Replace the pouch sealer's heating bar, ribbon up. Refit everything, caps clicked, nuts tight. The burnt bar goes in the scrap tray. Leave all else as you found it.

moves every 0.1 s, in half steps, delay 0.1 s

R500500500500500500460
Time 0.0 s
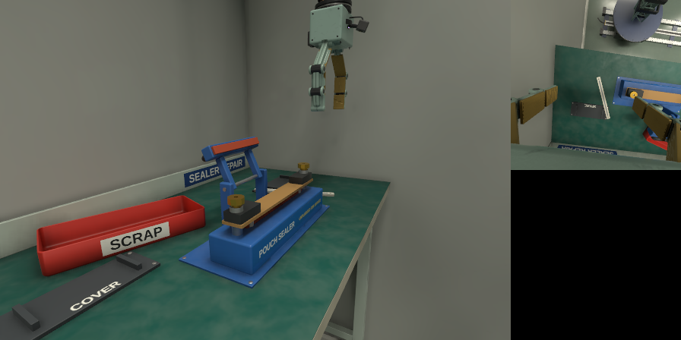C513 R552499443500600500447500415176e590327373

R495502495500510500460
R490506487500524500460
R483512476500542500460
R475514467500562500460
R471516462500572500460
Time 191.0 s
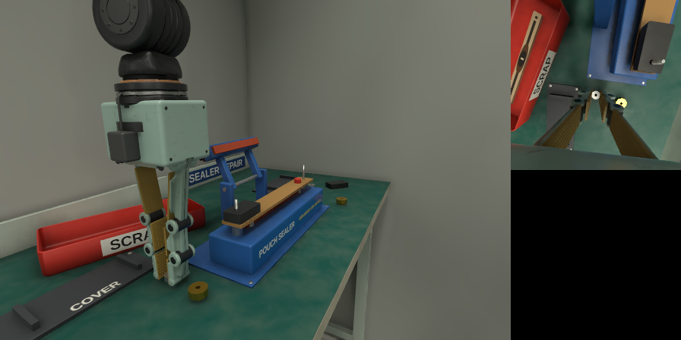C513 R467552345500600500585500447019e514360330

R504456499
R515426504
R528408510
R543404516
R555410521
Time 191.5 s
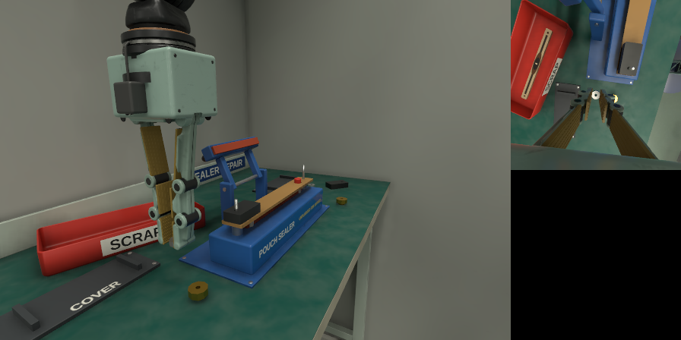C513 R471535346498600501585502447019e523349328

R566422525
R575432528
R570460527
R562488524
R538514515
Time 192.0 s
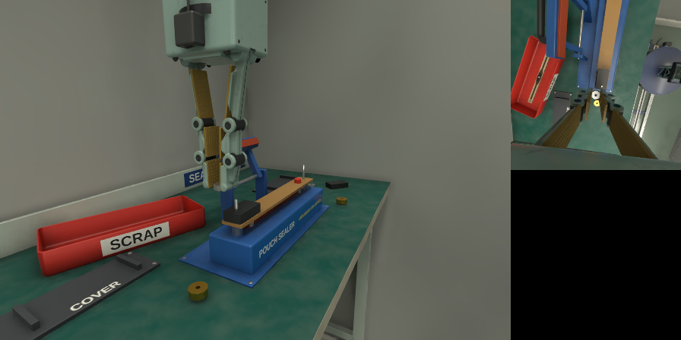C513 R489519353498600500585502447019e543332330

R517526506
R502522502
hold
hold
hold
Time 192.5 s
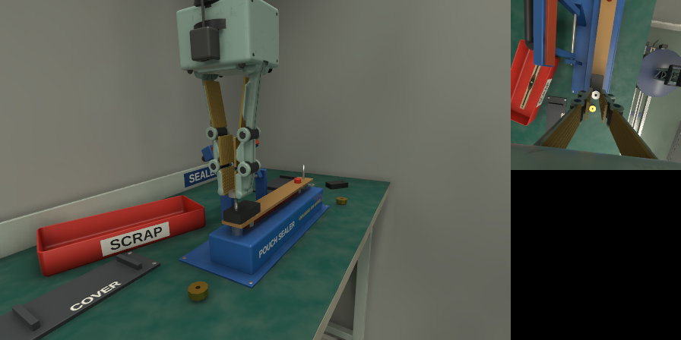C513 R492522354500600500585500447019e542334332

hold
hold
R500508500
R500514500
R500520500
R500520500
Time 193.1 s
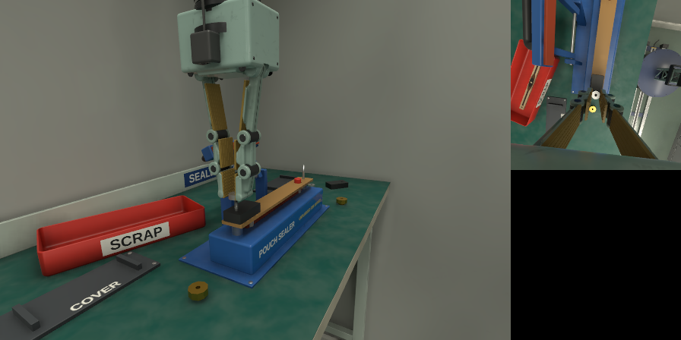C513 R492524354500600500585500447019e541334333

R500522500
R500518500
R500512500500500500500
hold
hold
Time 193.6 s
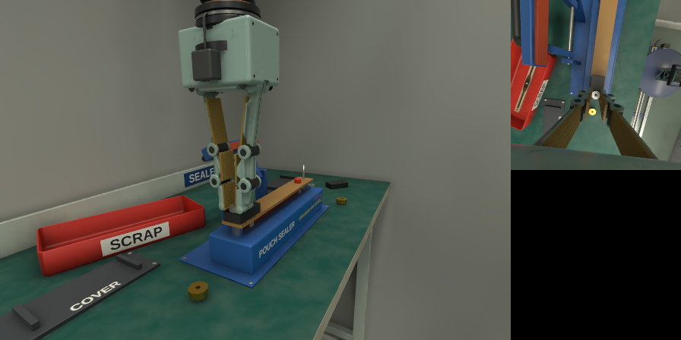C513 R492529354500600500585500447019e538337334

hold
R500502500500500500517
hold
hold
hold
